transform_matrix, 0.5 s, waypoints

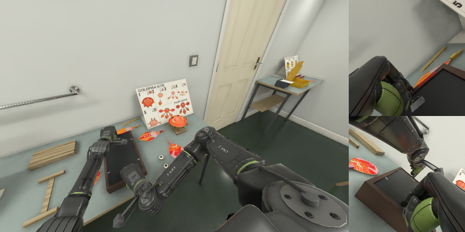R 437 31 47, 53 16 -83, 80 23 55, 0, tips 21 44 80, 16 53 126, 6 43 75, -10 40 66, -22 39 59. L 744 46 52, 54 -12 -83, -81 19 -56, 0, tips 21 -44 80, 17 -48 125, 6 -43 74, -10 -40 66, -22 -38 60. Base. Camera 99 -41 604, 70 -37 -60, -47 -88 0
right matrix: -0.281 0.800 0.530 0.437 0.960 0.231 0.159 0.031 0.004 0.553 -0.833 0.047; gripper: 0.000; thumb: 0.021 0.044 0.080; index: 0.016 0.053 0.126; middle: 0.006 0.043 0.075; ring: -0.010 0.040 0.066; little: -0.022 0.039 0.059
left matrix: -0.225 -0.809 0.543 0.744 -0.974 0.188 -0.123 0.046 -0.003 -0.557 -0.831 0.052; gripper: 0.000; thumb: 0.021 -0.044 0.080; index: 0.017 -0.048 0.125; middle: 0.006 -0.043 0.074; ring: -0.010 -0.040 0.066; little: -0.022 -0.038 0.060
base: 0.000 0.000 0.000

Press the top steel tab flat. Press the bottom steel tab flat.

right matrix: -0.280 0.803 0.526 0.437 0.960 0.233 0.156 0.030 0.003 0.549 -0.836 0.044; index: 0.017 0.047 0.125
left matrix: -0.224 -0.812 0.539 0.744 -0.974 0.189 -0.121 0.045 -0.004 -0.553 -0.833 0.054; thumb: 0.021 -0.045 0.080; index: 0.017 -0.044 0.123; ring: -0.010 -0.041 0.066
